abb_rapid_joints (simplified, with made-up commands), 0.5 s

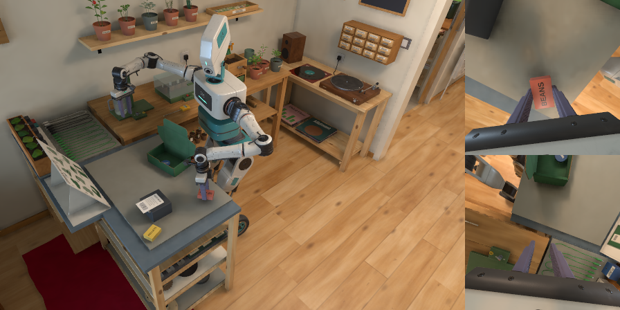R joints 109 38 -97 79 -77 97 -72, 533 -242 225, 0 0 -100, 93 38 0, 40. L joints 110 82 -121 115 -93 84 -8, 352 422 56, -6 5 -100, -64 -77 0, 49. Torso joints 337. Base. Camera 906 1493 1307, -43 -65 -63, -85 52 5
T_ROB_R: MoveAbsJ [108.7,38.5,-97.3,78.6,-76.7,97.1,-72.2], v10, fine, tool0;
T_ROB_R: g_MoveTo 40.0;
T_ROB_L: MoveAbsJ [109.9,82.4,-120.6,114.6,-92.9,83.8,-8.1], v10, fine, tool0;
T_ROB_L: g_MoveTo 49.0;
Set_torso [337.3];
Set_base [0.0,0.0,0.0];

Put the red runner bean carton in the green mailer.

T_ROB_R: MoveAbsJ [108.7,38.5,-97.3,78.6,-76.7,97.2,-72.2], v10, fine, tool0;
T_ROB_L: MoveAbsJ [112.7,65.6,-113.6,112.9,-81.1,88.1,20.9], v300, fine, tool0;
T_ROB_L: g_MoveTo 39.0;
Set_base [-0.1,0.0,0.0];
